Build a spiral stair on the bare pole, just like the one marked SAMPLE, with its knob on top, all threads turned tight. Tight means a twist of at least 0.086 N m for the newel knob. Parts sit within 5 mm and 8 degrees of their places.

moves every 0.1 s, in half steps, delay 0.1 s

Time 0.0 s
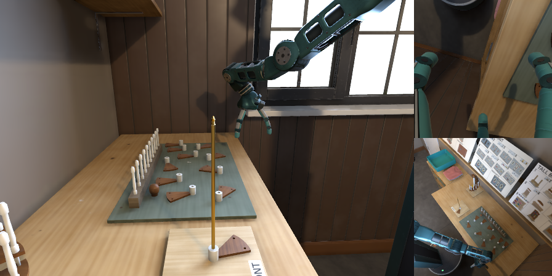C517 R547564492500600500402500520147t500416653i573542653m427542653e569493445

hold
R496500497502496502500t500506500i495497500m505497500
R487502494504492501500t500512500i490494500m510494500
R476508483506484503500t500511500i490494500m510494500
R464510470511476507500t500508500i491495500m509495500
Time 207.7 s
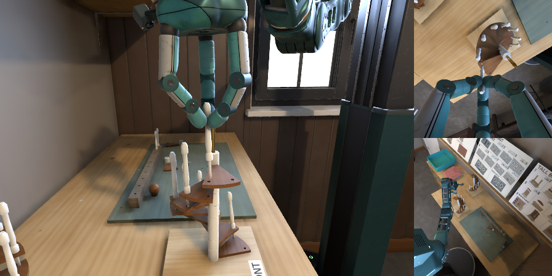C517 R502514322503600500590497544001t500490652i506503652m492505652e550482380

R504502499501500508500i492494495m509491494
R504504499i492494495m509491494
R502506502501500504500i492494495m509491494
R500510502i492494495m509491493
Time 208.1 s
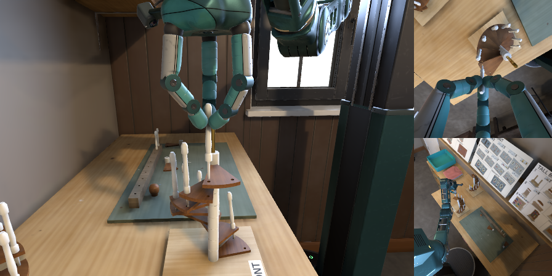C517 R502514322500600500590500544001t500490652i506503652m492505652e551484380

R500510500i492494495m509491493
R500506500i492494496m509491494
Ri492494495m509491494
Ri492494495m509491494
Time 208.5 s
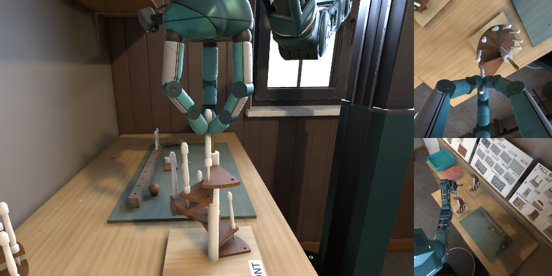C517 R502516322499600500590501544001t500490652i506504652m492505652e552486380

Ri492494495m509491494
R500502500i493494495m509491494
R500508500i493494495m509491494
R500514500i493494495m509491494
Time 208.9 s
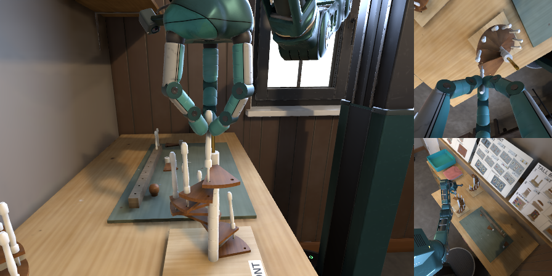C517 R502517322499600500590501544001t500490652i506503652m492505652e552486380

R500518502i493494495m509491493
R500516502i493494495m509491493
R500508500i493494496m509491494
R500502500i493494496m509491494
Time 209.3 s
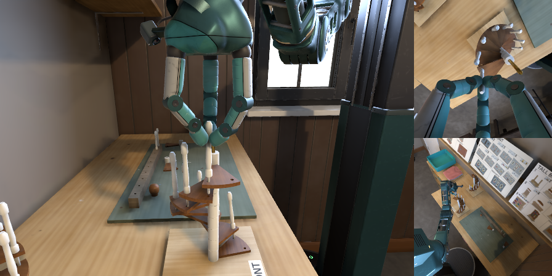C517 R503520322499600500590501544001t500490652i506504652m492505652e552488381

R500500500i493494496m509491494
Ri492494495m509491494
R500500500i492494495m509491494
R500502500i493494495m509491494
R500506500i493494495m509491494
R500510502i493494495m509491493
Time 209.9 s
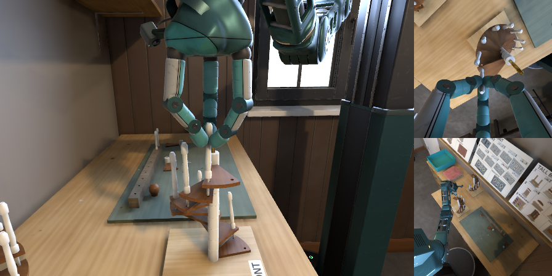C517 R503520322499600500590501544001t500490652i506504652m492505652e552488381

R500510502i493494495m509491493
Ri493494495m509491493
Ri493494496m509491494
Ri493494496m509491494
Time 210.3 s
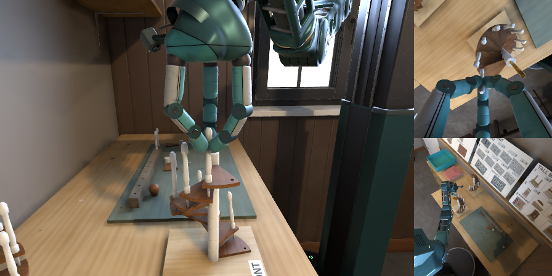C517 R502522322499600500590501544001t500490652i506503652m492505652e552489381

Ri493494496m509491494
Ri493494495m509491493
R500502498500500502500i493494495m509491493
R500502498501500506500i493494496m509491494
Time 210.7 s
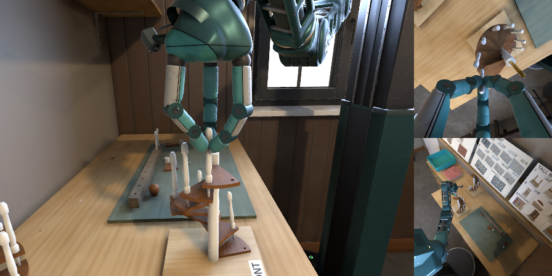C517 R503522322499600500590501544001t500490652i506503652m492505652e552489381

R502500498503500506500t500509496i493494496m508491494
R502500498503500506500t500507497i495495497m506493496
Rt500502499i498498499m502498499
Rt500499500i500500499m500500499
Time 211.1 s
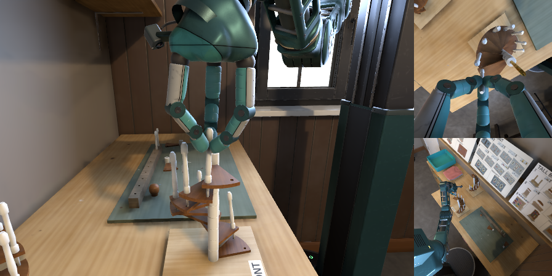C517 R503522322495600502589504544001t500490652i506504652m492505652e554489381

Rt500498500i501501500m499500500
Rt500498500i502501500m499501500
Rt500498500i502501500m498501500
Rt500495500i506504500m495503500
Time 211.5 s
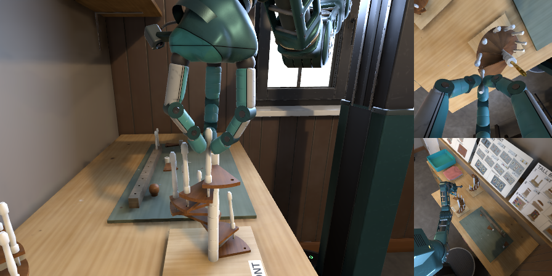C517 R503522322495600502589504544005t500487652i508505652m490506652e554490381

Rt500495500i507504500m495503500
hold
Ri504502500
hold
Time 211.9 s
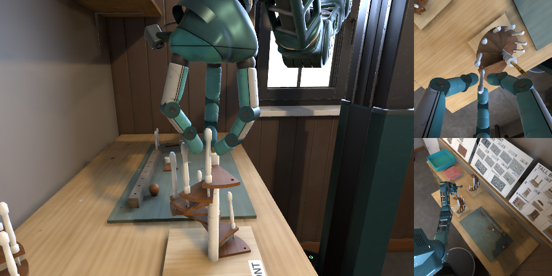C517 R503522322495600502589504544017t500482652i514508652m485509652e554490381

hold
hold
R500486502m499500500
R500472502
R500462502
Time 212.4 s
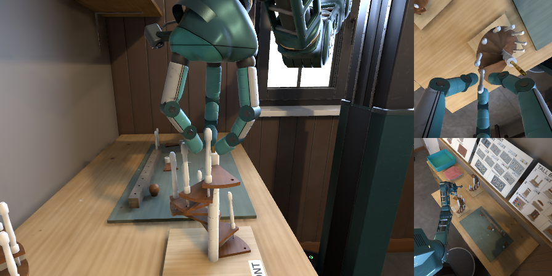C517 R503521322495600502589504544019t500482652i516509652m485509652e554489381

R501460504t500496500i503502500m497502500
R492462513497506504500t500494500i505503500m495503500
R479468527495514511500
R468474550492524515500
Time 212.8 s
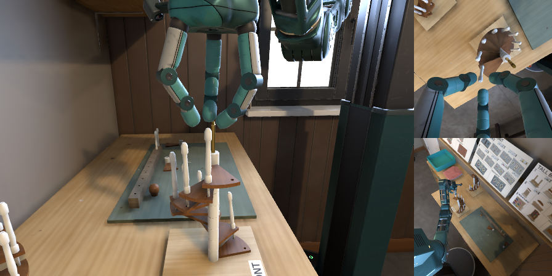C517 R502513323493600501590506543025t500479652i518511652m482510652e553487380

R463478571490530517500
R467492587490536515500
R472502596490540515500
R478516608490542513500
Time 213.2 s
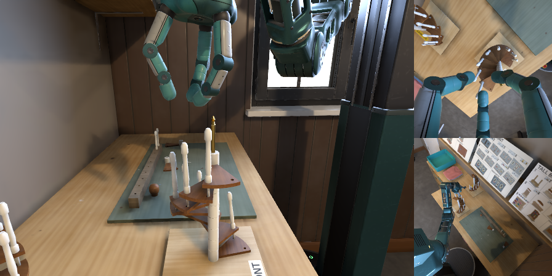C517 R495508337481598496596519522031t500476652i521512652m479512652e552496386

R483528615491544511500
R488540623491546511500
R490546624493546509500
R492550624493544507500
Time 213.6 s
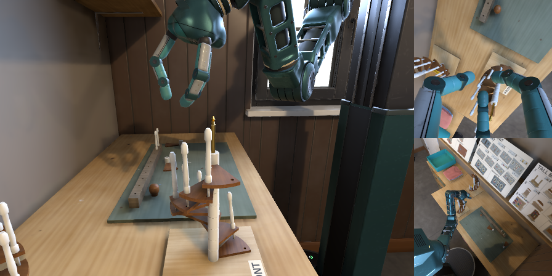C517 R491513361470595496595529489031t500476652i521512652m479512652e554511397

R494552622495544505500
R494554622496544502500
R493554620496544502500
R491556620496544502500
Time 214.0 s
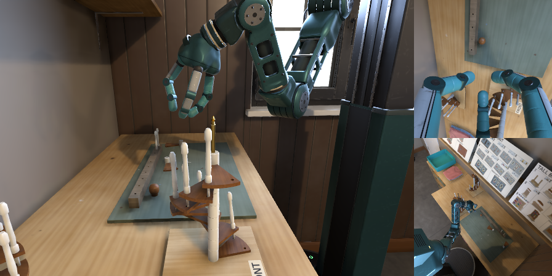C517 R489524388466594501585531458031t500476652i521512652m479512652e557523411

R489556620498544502500
R487556621498542500500
R485556619498542500500
R481554619498544500500
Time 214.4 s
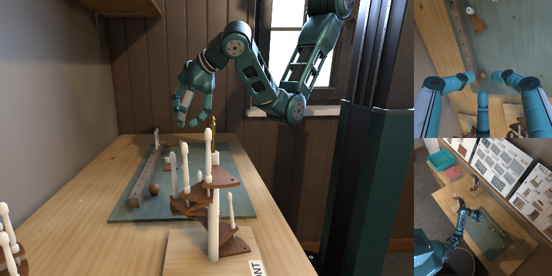C517 R487536414466594509567531432031t500476652i521512652m479512652e560530424

R477552620498542498500
R477554620496542499500
R475552620496542499500
R475550622494542499500
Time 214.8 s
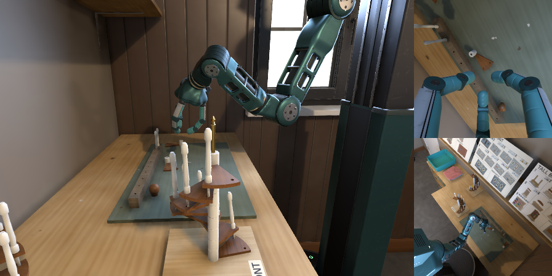C517 R483548440471594516542528414031t500476652i521512652m479512652e560533435

R476546624494540501500
R478542624492540501500
R478538626490540501500
R482534625490538503500
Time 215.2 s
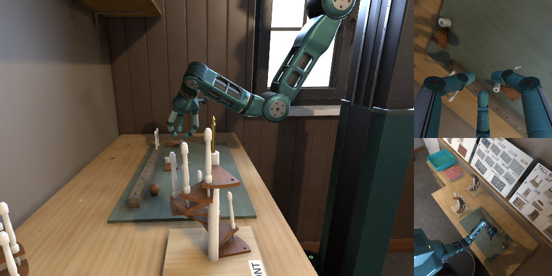C517 R478558467477596519514522404031t500476652i521512652m479512652e555531444

R487530621490536503500
R491524602492530503500
R494518581495524505500
R497516553497516504500
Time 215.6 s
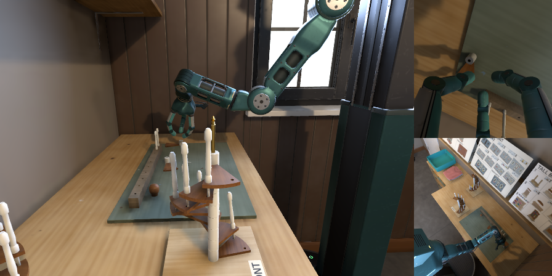C517 R475565492481597517488515402031t500476652i521512652m479512652e548527455

R498514531498508502500
R500508512
hold
hold
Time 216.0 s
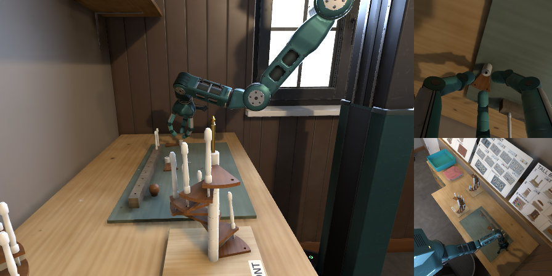C517 R475568500480597516480512403031t500476652i521512652m479512652e546525459

hold
R500516500
R502532502
R502540502
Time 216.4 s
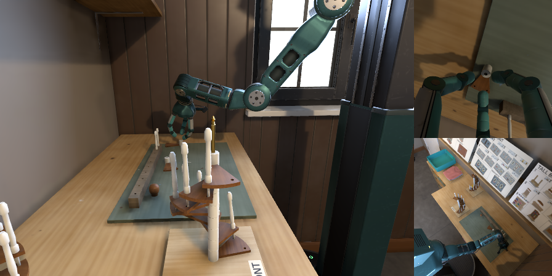C517 R475571500480597517480513403031t500476652i521512652m479512652e547525459

R502536500
R502522498
hold
R500500500
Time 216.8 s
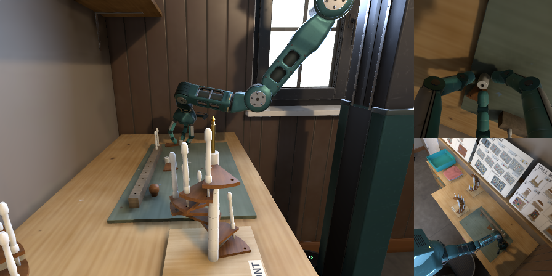C517 R475576500480597517480513403031t500476652i521512652m479512652e548526459

Rt500502500i498499500m502499500
Rt500504500i496498500m504498500
Rt500504500
Rt500504500i496498500m504498500
Rt500504500i496498500m504498500
Rt500504500i496498500m504498500
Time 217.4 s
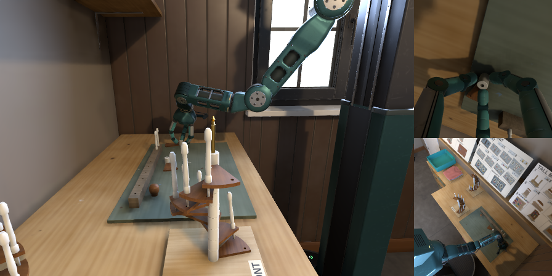C517 R475576500480597517480513403022t500481652i517510652m483510652e548526459

Rt500504500i496498500m504498500
Rt500504500i496498500m504498500
Rt500501499i497499499m502499499
Rt500505497i492496496m507496496
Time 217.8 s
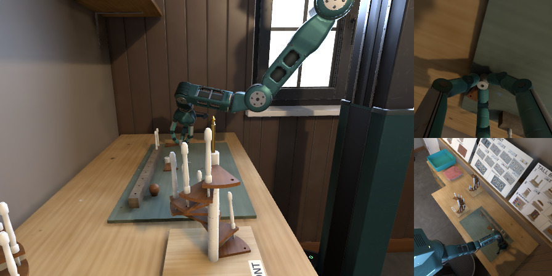C517 R475576500480597517480513403015t500485653i514508653m486508653e548526459

Rt500509495i488493492m512493492
Rt500510495i487492492m513492492
hold
Ri488493493
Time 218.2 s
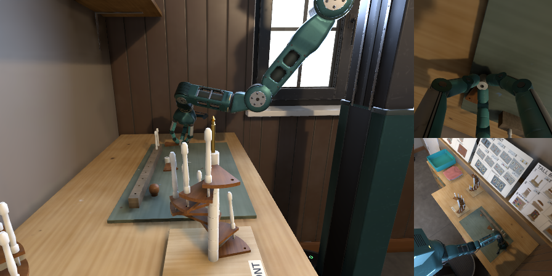C517 R475576500480597517480513403012t500485652i512507652m488507651e548526459

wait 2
R500488500
R500476500
R502472498
R505478491502498498500
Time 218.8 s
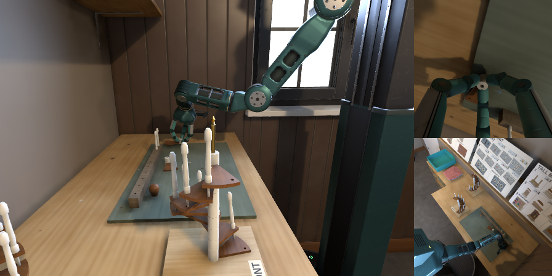C517 R475575500480597517480513403012t500485652i512507652m488507651e547526459

R513488474501492496500
R521492457503486494500
R530490436505478493500
R534486419505472493500
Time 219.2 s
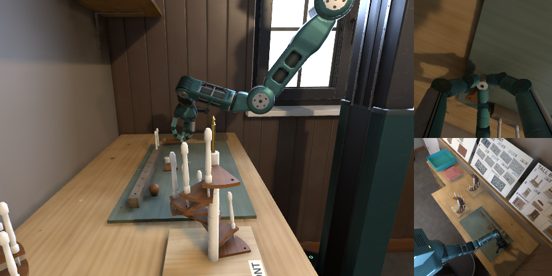C517 R478571495482597517486514402012t500485652i512507652m488507651e550528456

R537478409503470496500
R532470405501468496500
R528464404500466498500
R522458404498464500500
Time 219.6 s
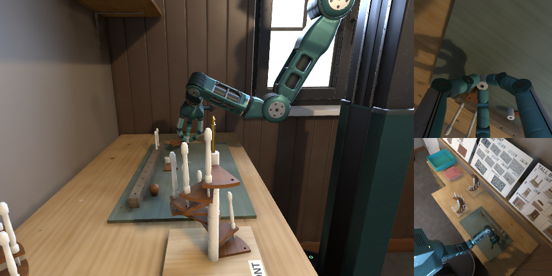C517 R485566476481597516508518402012t500485652i512507652m488507651e560534448

R518452403496462501500m511492493
R513448399494460501500
R505444397492460503500
R501442395491460505500
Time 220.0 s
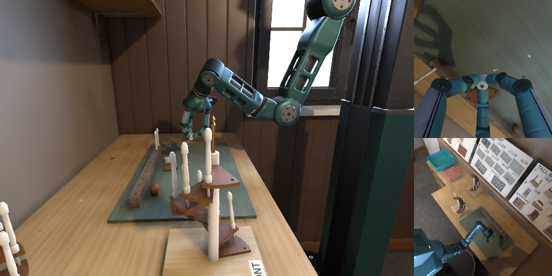C517 R489557458478597510531517407012t500485652i512507652m488507651e565536443

R496440394491458505500
R494440392493456505500m511492493
R494440390493456505500m511492493
R494440388493456505500m511492493
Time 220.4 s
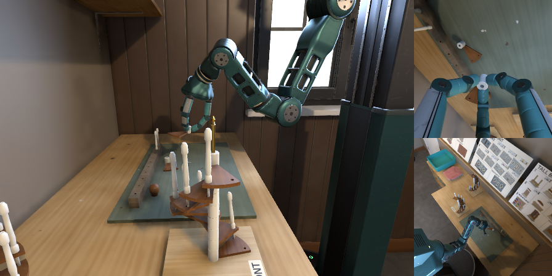C517 R489543432473596496561514422012t500485652i512507652m488507651e562534436

R494440388492456503500m511492494
R496440388494456503500m511492494
R498440387496456502500i489492493m511492493
R499442385496456502500i489492493m511492493
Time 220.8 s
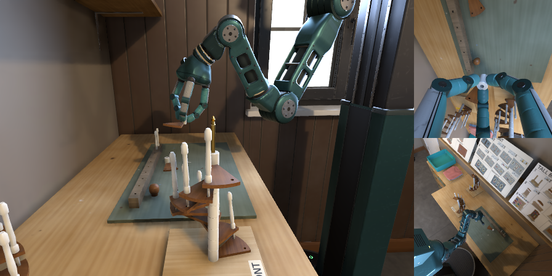C517 R487530407473595483583513446012t500485652i512507652m487507652e555528427

R505442384498456502500i489492493m511492493
R509444386500456502500i489492494m511492494
R515448385500456502500i489492494m511492494
R519450385502456502500i489492493m511492493
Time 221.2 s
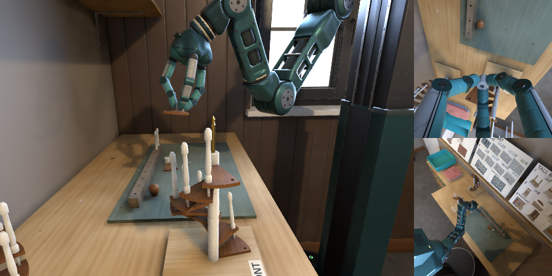C517 R488519385478595476595514471012t500485652i512507652m488507651e549519414

R527456384506456499500i489492493m511492494
R532462387508458497500i489492493m511492494
R537472396510460497500i489492493m511492493
R540484406510462499500i489492493m511491493
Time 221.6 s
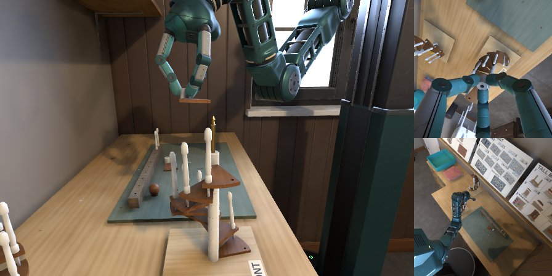C517 R494508357489596474599514508012t500485652i512507652m487507652e547508401

R540498422510468499500i489492493m511491493
R536508439510474497500i489492493m511491493
R525514460508482497500i489492493m511491493
R513516478504490499500i489492493m511491493
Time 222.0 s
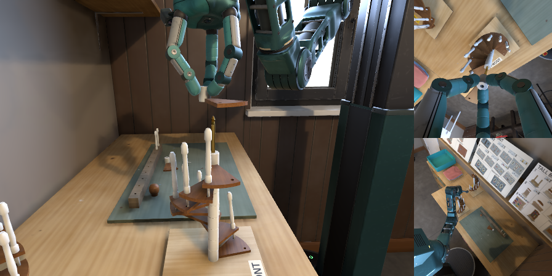C517 R503507340496598481594510533012t500485652i512507652m488507652e549501391

R505510491i489492493m511491493
R502504500i489492493m511491493
Ri489492493m511491493
Ri489492493m511491493
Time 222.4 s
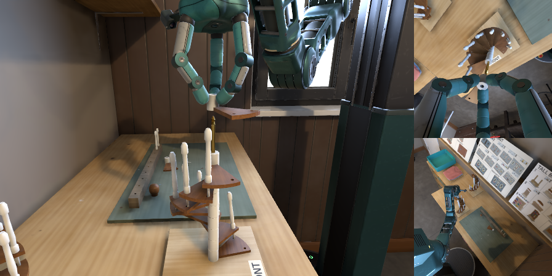C517 R504510337497598483592509537012t500485652i512507652m488507651e551501390

Rt500508496i490493494m509492494
R498508502t500507497i492494495m507493496
R499518504t500506497i494495496m506494496
R500524502t500505498i495495497m505494497
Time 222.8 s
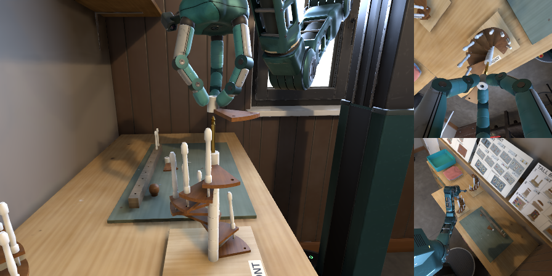C517 R504511337497598482592509537012t500485652i513507652m487507652e551502391

R500522500i495496497m505495497
R500516500t500504498i495496497m504495497
Ri496496498m504495498
Ri496496498m504495498
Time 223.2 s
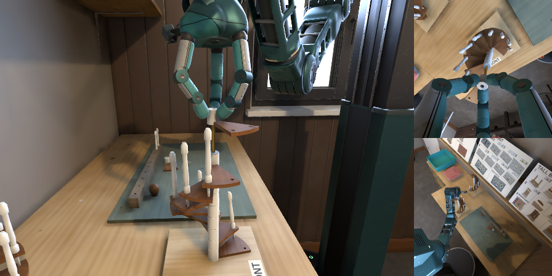C517 R504515337497598482592509537013t500485652i513507652m487508652e552504392

Ri496496498m504495498
Ri496496498m504495498
R500504500t500504499i496497498m504495498
R500512500t500503499i497497498m503496498
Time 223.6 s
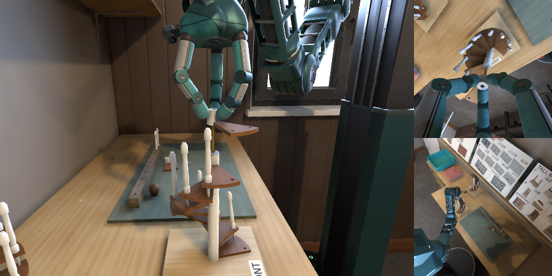C517 R504515337497598482592509537013t500485652i513508652m487508652e552504392

R500526500500498498500i498498499m502497499
R500538500i498498499m502497499
R500540502499500496500i498497499m502497499
R500530500i498497499m503496498
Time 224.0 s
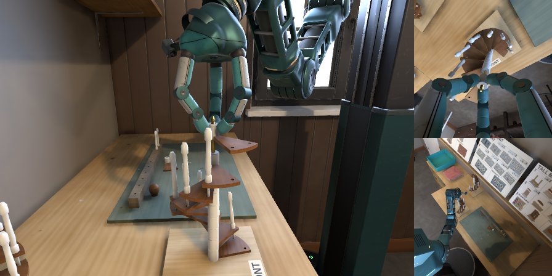C517 R504521337499598482592508538014t500485652i513508652m486508653e553507394

R500522500i498497499m503496498
R500516500i498497498m503496498
R500512500i498497498m503496498
Ri498497498m503496498
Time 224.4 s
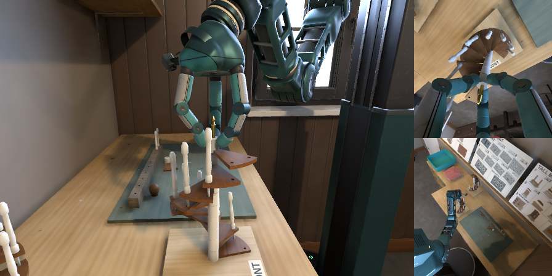C517 R504526337499598482592507537014t500485652i513508652m487508652e554509395

Ri498498499m502497498
Ri498498499m502497498
Ri498498499m502497498
Rt500501499i499499499m502498499
Rt500501500i499500500m501500500
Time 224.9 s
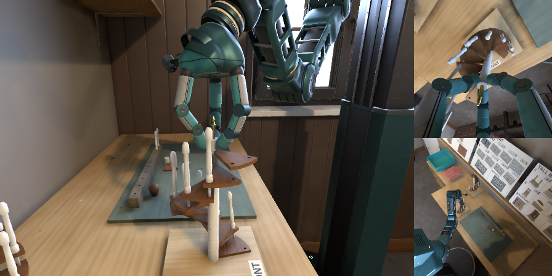C517 R504526337499598482592507537014t500485652i513508652m486508652e554510396

Rt500499500i501500500m499500500
Rt500498500i502501500m499501500
Rt500498500i502501500m498501500
Rt500497500i503502500m497501500
